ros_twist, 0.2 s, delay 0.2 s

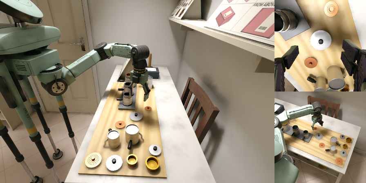R 713 48 155, 0 0 -100, 95 -32 -1, 87. Base. Camera 809 -614 584, -13 85 -52, 99 17 3

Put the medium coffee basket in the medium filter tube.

twist: {linear: {x: 0.082, y: -0.220, z: -0.020}, angular: {x: 0.00, y: 0.00, z: 0.00}}
gripper: {position: 0.087}
cmd_vel: {linear: {x: 0.000, y: 0.000}, angular: {z: 0.00}}
